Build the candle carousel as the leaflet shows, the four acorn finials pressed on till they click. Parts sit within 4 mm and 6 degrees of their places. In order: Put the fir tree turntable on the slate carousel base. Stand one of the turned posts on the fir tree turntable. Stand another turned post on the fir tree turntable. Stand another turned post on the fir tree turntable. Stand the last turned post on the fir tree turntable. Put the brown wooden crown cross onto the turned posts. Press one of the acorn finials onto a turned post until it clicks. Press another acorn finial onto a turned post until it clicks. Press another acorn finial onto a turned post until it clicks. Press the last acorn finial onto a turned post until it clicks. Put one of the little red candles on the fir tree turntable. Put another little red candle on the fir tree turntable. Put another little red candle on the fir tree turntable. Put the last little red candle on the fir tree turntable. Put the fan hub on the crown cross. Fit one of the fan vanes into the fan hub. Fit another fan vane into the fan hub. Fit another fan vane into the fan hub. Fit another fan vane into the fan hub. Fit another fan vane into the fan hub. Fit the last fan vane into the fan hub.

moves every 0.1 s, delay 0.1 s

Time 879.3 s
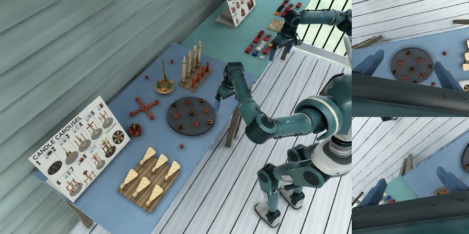C552 R634735532500600500416500446110e707691544 L560751463500600500416500446110e574700389

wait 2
L500499500
L499498500501500501500
L498497500502500501500
L497497500502500502500
L496496501503500502500e502499496
L496494501504501503500e503499495
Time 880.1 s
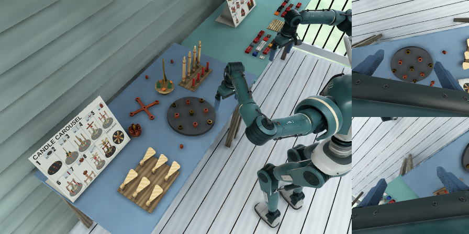C552 R634735532500600500416500446110e707691544 L559749463498600503416500446110e575700388

L496492501504501503500e503501494
L495492501505500504500e502504494
L494491501505500504500e502504493
L494490502506501504500e503503492
L494489502507501505500e503505492
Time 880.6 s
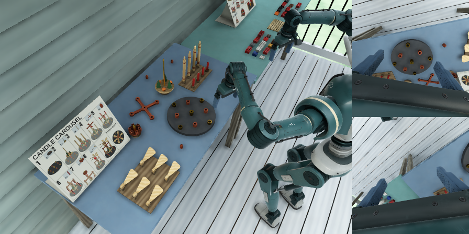C552 R634735532500600500416500446110e707691544 L556745463491599512416499446110e576702384

L494487502507501506500e503506491
L494486503507502506500e502507492
L493485503508502506500e502508493
L493484504509502506500e503508491
L494483504509502507500e502509493
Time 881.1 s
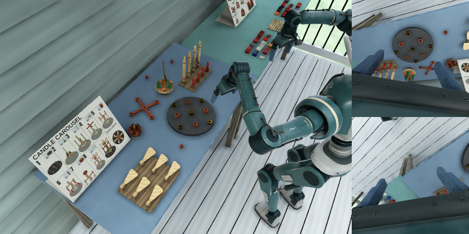C552 R634735532500600500416500446110e707691544 L552738465482595526414497449110e577706379

L494482506509503509500e501510494
L492482510510507513500e501513493
L489484520510517521500e498517497
L489487529507527530500
L492491535503532536500
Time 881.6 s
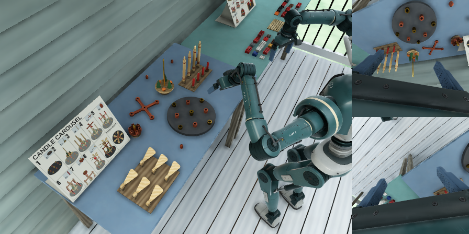C552 R634735532500600500416500446110e707691544 L548729471465581546409481464110e577713377

L497491538500534539500
L504490539498534542500e492518509
L511488539498533544500e493518509
L520485538498533546500
L529482537498533549500e495515508
